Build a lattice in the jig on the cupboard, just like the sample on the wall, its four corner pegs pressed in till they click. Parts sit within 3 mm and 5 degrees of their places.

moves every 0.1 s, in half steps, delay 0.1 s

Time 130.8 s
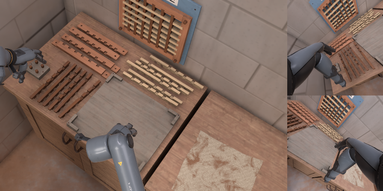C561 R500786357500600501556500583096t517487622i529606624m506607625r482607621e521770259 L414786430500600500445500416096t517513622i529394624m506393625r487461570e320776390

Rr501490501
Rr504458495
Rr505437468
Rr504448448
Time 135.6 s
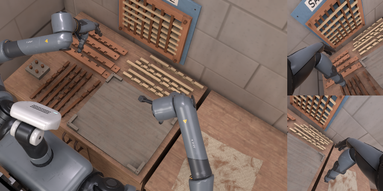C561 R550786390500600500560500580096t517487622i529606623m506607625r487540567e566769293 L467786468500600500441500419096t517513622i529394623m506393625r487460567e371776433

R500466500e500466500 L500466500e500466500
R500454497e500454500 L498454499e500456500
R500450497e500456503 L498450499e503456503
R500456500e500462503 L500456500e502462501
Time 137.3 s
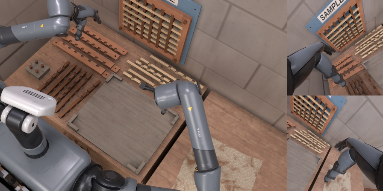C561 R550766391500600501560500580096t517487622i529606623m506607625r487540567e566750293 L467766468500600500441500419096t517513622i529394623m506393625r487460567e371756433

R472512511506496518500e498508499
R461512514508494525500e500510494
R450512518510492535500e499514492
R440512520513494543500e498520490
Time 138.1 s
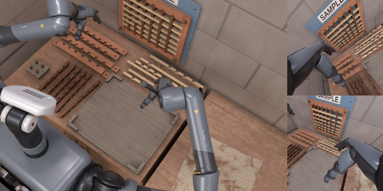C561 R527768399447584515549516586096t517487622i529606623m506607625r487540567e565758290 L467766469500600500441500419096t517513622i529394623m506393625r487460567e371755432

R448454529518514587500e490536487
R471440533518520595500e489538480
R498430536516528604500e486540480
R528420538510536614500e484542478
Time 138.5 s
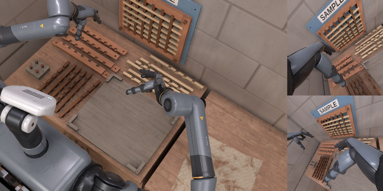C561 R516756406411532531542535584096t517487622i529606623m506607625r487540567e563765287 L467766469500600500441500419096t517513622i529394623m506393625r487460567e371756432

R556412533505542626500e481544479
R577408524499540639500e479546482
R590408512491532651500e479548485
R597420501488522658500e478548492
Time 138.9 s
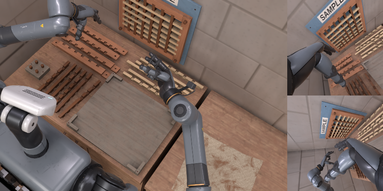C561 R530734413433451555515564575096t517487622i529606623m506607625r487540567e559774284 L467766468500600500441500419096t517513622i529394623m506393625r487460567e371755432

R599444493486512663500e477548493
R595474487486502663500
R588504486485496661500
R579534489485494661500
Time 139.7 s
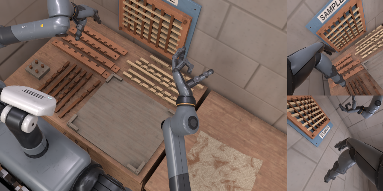C561 R569740409568493573428473564096t517487622i529606623m506607625r487540567e548791280 L467766469500600500441500419096t517513622i529394623m506393625r487460567e371756432

R544614456470524614500e476520482
R543608444469532594500e481510479
R539602436469538579500
R533594431470538569500
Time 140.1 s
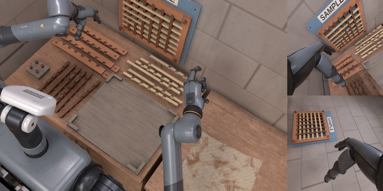C561 R578767399558560555478447582096t517487622i529606623m506607625r487540567e543794276 L467766468500600500441500419096t517513622i529394623m506393625r487460567e371755432

R522584429471538562500
R512574428470536556500
R505564430473534550500
R501554435476532543500
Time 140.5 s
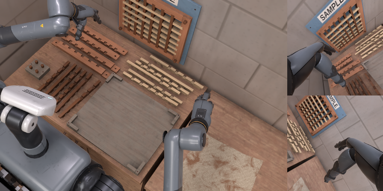C561 R581786383533591526523465591096t517487622i529606623m506607625r487540567e541795272 L467766468500600500441500419096t517513622i529394623m506393625r487460567e371755432

R497546439479530537500
R493538447481526531500e490506494
R492532454483522525500
R493524462485518521500
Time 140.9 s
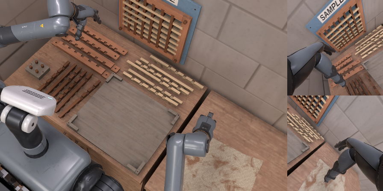C561 R579796369511599508548488587096t517487622i529606623m506607625r487540567e538796269 L467766468500600500441500419096t517513622i529394623m506393625r487460567e371755432

R494516471488514516500
R496510480492510512500
R498506487495506506500
hold
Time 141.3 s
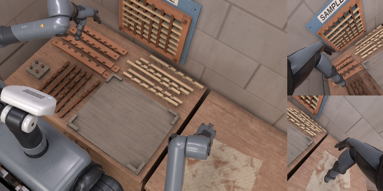C561 R577799363500600501557499582096t517487622i529606623m506607625r487540567e538796269 L467766468500600500441500419096t517513622i529394623m506393625r487460567e371755432

hold
hold
L496512505t500495502i499505501m500506500
L492526509t500489502i499511501m500511500
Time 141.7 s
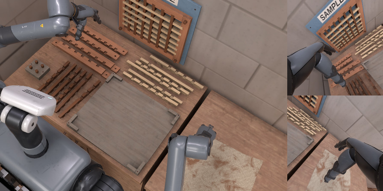C561 R577800363500600500557500582096t517487622i529606623m506607625r487540567e538795269 L467767469500600500441500419096t517512622i529395624m506394625r487460567e370756432

L490536512t500489502i499511501m500512500
L487544515501500498500t500489500i499512500m500512500
L484554518t500490500i499512500m500512500
L482560521501498498500t500490500i499511500m500512500
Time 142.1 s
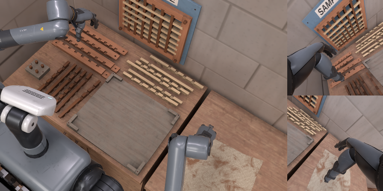C561 R577800363500600500557500582096t517487622i529606623m506607625r487540567e538795269 L464776472500600500441500419070t517498624i527411625m506410625r487460567e366759429

L480562523t500489500i499511500m500512500
L480564523503498500500t500489500i499511500m500512500
L482566521t500490500i500505500m500505500
L482566521501500498500t500492500i500505500m500505500
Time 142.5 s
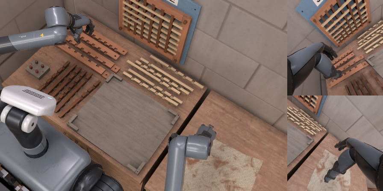C561 R577800363500600500557500582096t517487622i529606623m506607625r487540567e538795269 L460790477500600502442501418044t517485624i526424625m506424625r487460567e362763425

L482564521t500494499i500505499m500505499r500500499
L480564523501500498500t500500499i500502500m500502500
L480564523t500496499i500503499m500502499
L480566523501498498500t499500500i500499500m500499500
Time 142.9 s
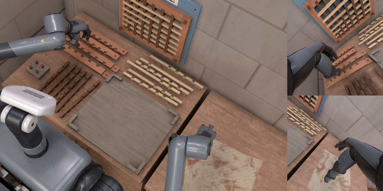C561 R577800363500600500557500582096t517487622i529606623m506607625r487540567e538795269 L456804482501600502442502418037t517480623i526427624m506427624r487460566e359767422

L482566521504498498500r500500501
L482564521t500501501
L480564523
L480564523501498498500
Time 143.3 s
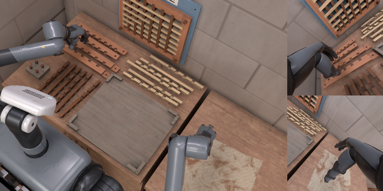C561 R577800363500600500557500582096t517487622i529606623m506607625r487540567e538795269 L452818487502600503443504418037t517480624i526427624m506426624r487460567e359773419

L482564521
L483564520
L487556518501500498500
L490550512
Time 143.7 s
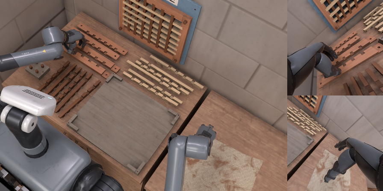C561 R577800363500600500557500582096t517487622i529606623m506607625r487540567e538795269 L448832491503600504443505418037t517480624i526427624m506426624r487460567e359778417

L493542508
L496532505
L499518502
hold
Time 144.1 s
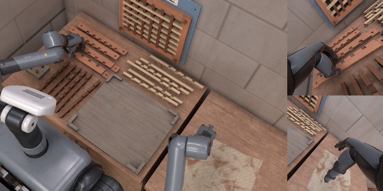C561 R577800363500600500557500582096t517487622i529606623m506607625r487540567e538795269 L447839492503600504443505418037t517480624i526427624m506426624r487460567e361781416

hold
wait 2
L498506499503498500500
L496514499
L498524499
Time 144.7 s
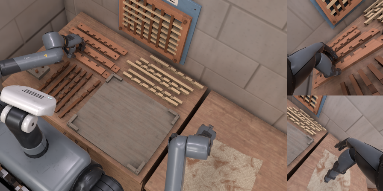C561 R577800363500600500557500582096t517487622i529606623m506607625r487540567e538795269 L447840492503600505444506417037t517480624i526427624m506426624r487460567e361782415

L500530500
L500526500
L499516502
L501508498
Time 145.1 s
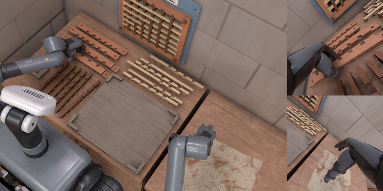C561 R577800363500600500557500582096t517487622i529606623m506607625r487540567e538795269 L446845492503600506444506417037t517480624i526427624m506426624r487460567e362785414

L501504498
hold
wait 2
Lt500494499i500504500m500504500
hold
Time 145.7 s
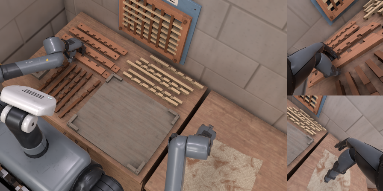C561 R577800363500600500557500582096t517487622i529606623m506607625r487540567e538795269 L447846492503600506444506417037t517480624i526427624m506427624r487460567e362785414

Li500504500m500504500
Lt500494499i500502500r500500499
Lt502479495i499509498m500509497r500500497
Lt504466487i499516495m500515494
Lt505463485i499519494m500518493r500500497
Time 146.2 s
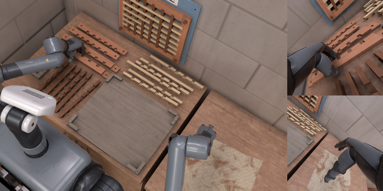C561 R577800363500600500557500582096t517487622i529606623m506607625r487540567e538795269 L447846492503600506444506417029t517475623i526430625m506429624r487460565e362785414

Lt505463485i498520494m500519493r500500497
Lr500500497
Lr500500497
L500494500t505463484r500500497
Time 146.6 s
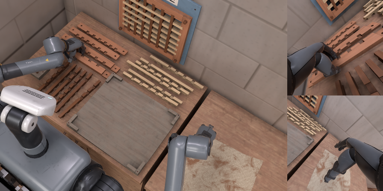C561 R577800363500600500557500582096t517487622i529606623m506607625r487540567e538795269 L447846492503600506444506417028t517474623i526430624m506430624r487460561e362785414

L500482500
L500460500r500499497e489474509
L498438499
L504430483
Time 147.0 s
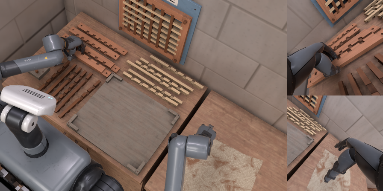C561 R577800363500600500557500582096t517487622i529606623m506607625r487540567e538795269 L446838492503600506444506417028t517474623i526430624m506430624r487459558e360780415

L517436456m500519492r500499499
L527456428
L533480410498500499500
L538496401
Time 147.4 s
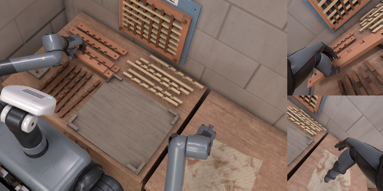C561 R577800363500600500557500582096t517487622i529606623m506607625r487540567e538795269 L452829479503600506444507417028t517474623i526430624m506430624r487458557e356779413

L539500399
L539500399496500499500
L539498399e506526487
L538500398498502499500e510528488
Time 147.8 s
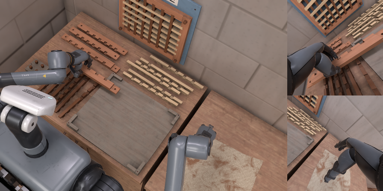C561 R577800363500600500557500582096t517487622i529606623m506607625r487540567e538795269 L460829457504600504444506417028t517474623i526430624m506430624r487458557e357785409

L538500398498502499500e516534487
L538500401e525540487
L538498401498500499500e532542488
L539498399497500497500
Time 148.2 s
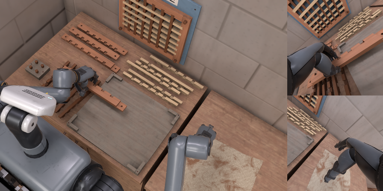C561 R577800363500600500557500582096t517487622i529606623m506607625r487540567e538795269 L468829435505600504444506417028t517474623i526430624m506430624r487458557e362793406

L539498399
L538498401
L538500401
L539500399497502497500
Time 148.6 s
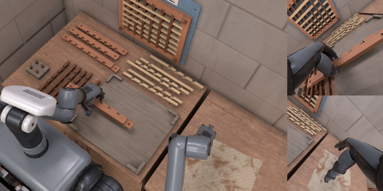C561 R577800363500600500557500582096t517487622i529606623m506607625r487540567e538796269 L477829414506600504444506417028t517474623i526430624m506430624r487458557e372804402

L538500398e561540478
L537500399e565538477
L537502402497500500500e569536469
L531512421e550528469
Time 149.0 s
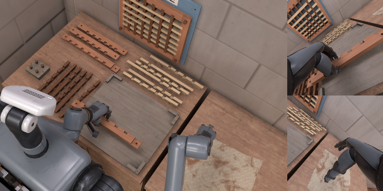C561 R577800363500600500557500582096t517487622i529606623m506607625r487540567e538795269 L485829392507600502444506417028t517474623i526430624m506430624r487458557e386812396

L518528455498500499500e518514482
L507530482
L500516497
hold
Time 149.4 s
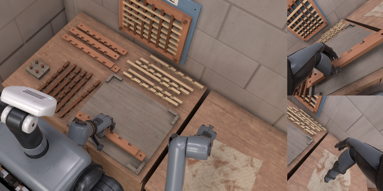C561 R577800363500600500557500582096t517487622i529606623m506607625r487540567e538796269 L487834386508600502444506417028t517474623i526430624m506430624r487458557e389814393

hold
hold
L500506500
L498514499500502500500
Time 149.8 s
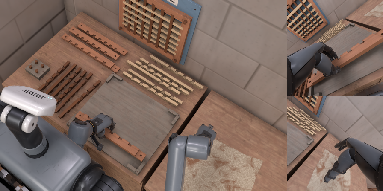C561 R577800363500600500557500582096t517487622i529606623m506607625r487540567e538796269 L487834386508600502444506417028t517474623i526430624m506430624r487458557e388814394

L497516500502502501500
L497516500
L498516496
L497514495
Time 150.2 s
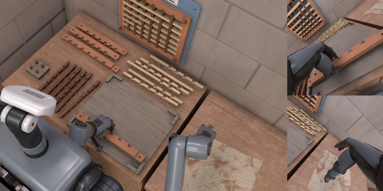C561 R577800363500600500557500582096t517487622i529606623m506607625r487540567e538796269 L487838385507600502443506418028t517474623i526430624m506430624r487458557e387814393

L494510498
L493508499
L491510495500500503500
L494516489502500504500
